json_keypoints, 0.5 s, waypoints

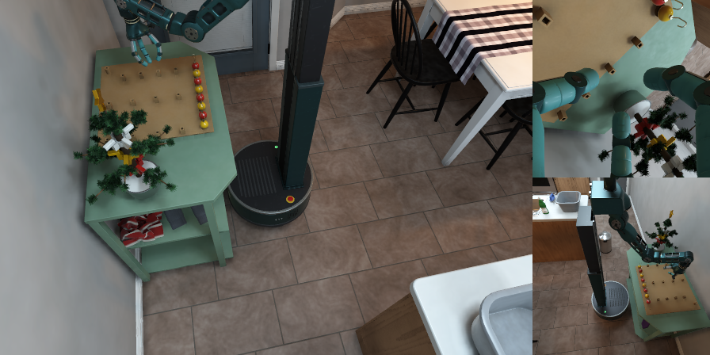R 502 -126 1065, -23 52 -83, -31 77 56, 46, tips 0 -31 152, 27 16 152, -27 16 152. Base. Camera 288 1121 2048, -12 -52 -85, -98 20 2
{"arm": {"points": [529.1, -187.8, 1164.3, 512.1, -151.1, 1046.6, 491.9, -100.5, 1083.7], "thumb": [0.0, -31.3, 152.4], "index": [27.2, 15.7, 152.4], "middle": [-27.0, 15.6, 152.4]}, "base": [0.0, 0.0, 0.000]}

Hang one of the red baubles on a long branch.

{"arm": {"points": [416.2, -328.5, 1083.0, 397.4, -298.1, 963.8, 405.2, -240.8, 995.4], "thumb": [0.0, -30.7, 152.3], "index": [27.2, 15.8, 152.3], "middle": [-27.4, 15.9, 152.3]}}
